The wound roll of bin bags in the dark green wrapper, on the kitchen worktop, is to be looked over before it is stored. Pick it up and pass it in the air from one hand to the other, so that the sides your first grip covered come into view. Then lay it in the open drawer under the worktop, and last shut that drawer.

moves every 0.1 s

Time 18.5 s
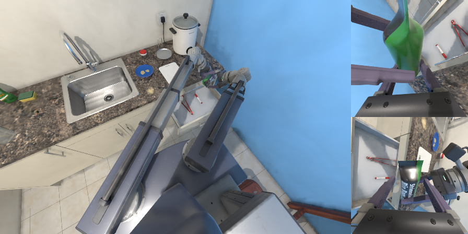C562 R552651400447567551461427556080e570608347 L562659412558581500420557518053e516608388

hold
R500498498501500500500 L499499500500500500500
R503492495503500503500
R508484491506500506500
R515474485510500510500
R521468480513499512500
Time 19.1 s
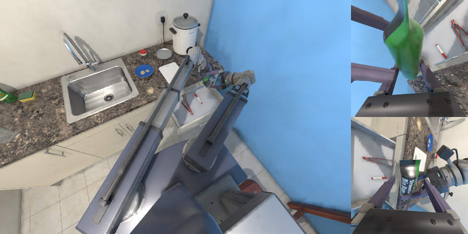C562 R555646396442559556467420550080e575608341 L563659412558581501420557518053e516608388

R528472478514497506500
R533483480514495498500
R533496485512494490500
R530505490510493486500
R526511493508493483500
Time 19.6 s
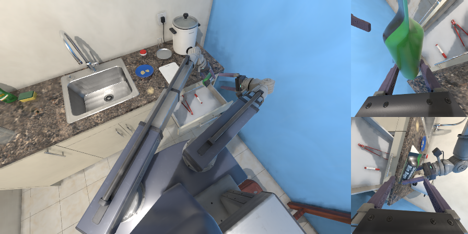C562 R569639388439549563462413531080e588608332 L562659412558581501420557518053e516608388

R525513494506493482500
R523515494505493482500
R523515495504492482500
R522515496503492482500
R522515496503491482500
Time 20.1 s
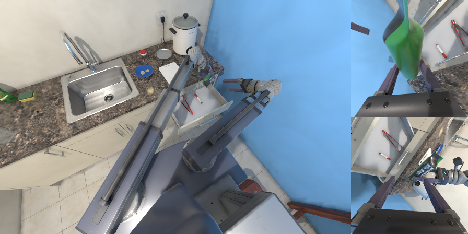C562 R583647385449561560432429515080e595608332 L563659412558581501420557518053e516608388

R523515495502491482500
R523515495502490482500
R521513496501490484500
R518511497501491486500
R515508497501493489500
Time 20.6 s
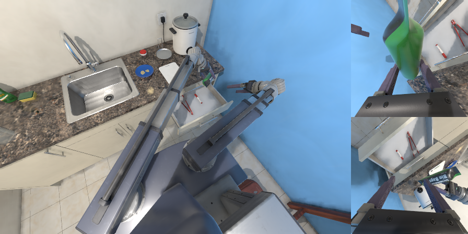C562 R594654383458573554413451500080e599608334 L562659412558581501420557518053e516608388

R510505497500495492500
R505502498500497495500
hold
R499499500
hold
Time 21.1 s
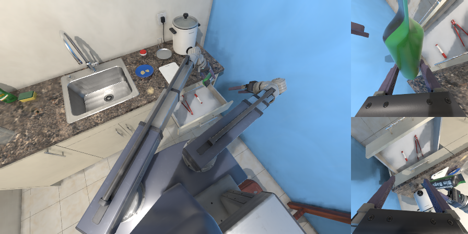C562 R597656382461576552410458495080e600608334 L562659412558581501420557518053e516608388

hold
hold
hold
R498498499
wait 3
R503499501501499498500 L503498501504502500500
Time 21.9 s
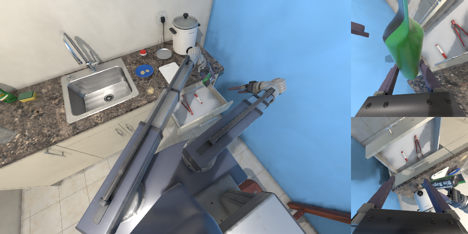C562 R597656382461576552410458495080e600608334 L562659412558581501420557518053e516608388

R507499503502497496500 L508499504508505500500
R513500505503495494500 L514499506512508501500
R517501506504493492500 L518499509515510502500
R518501506504492491500 L519499509516511502500
R518501506504492491500 L520499509516512503500
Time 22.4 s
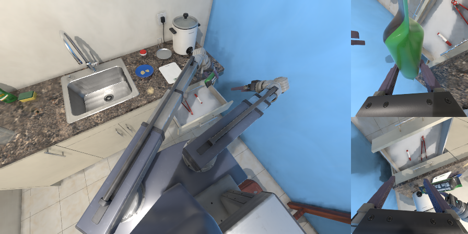C562 R602657384464577553407466486080e605608337 L569660415557582509422551537053e523608386

R518501507504492491500 L519499509517512504500
R518501507504493491500 L519499510516512504500
R518501506504493491500 L520499509516512505500
R519501506503492491500 L520499510516511506500
R519501507503492491500 L520499509516511507500
